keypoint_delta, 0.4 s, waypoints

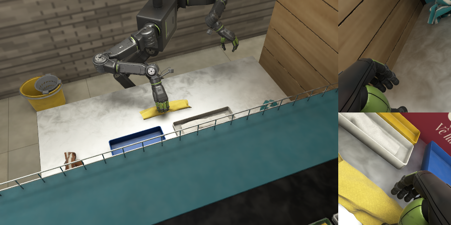R -58 1262 1100, 3 100 3, 36 2 -93, 55, tips 15 12 125, 21 82 126, 4 82 126, -12 82 121, -28 84 109. L 354 1162 1481, 16 98 -7, -90 17 41, 41, tips 15 -19 124, 21 -75 125, 4 -75 125, -12 -75 121, -27 -77 110. Base. Camera 2164, -2 77 64, 100 2 0

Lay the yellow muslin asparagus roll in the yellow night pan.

R500524500496500510504500490t500494500i500505500m500506500r500505500l500505500 L500500500496501502504499498t500500500i500501500m500501500r500500500l500500500 B500500500
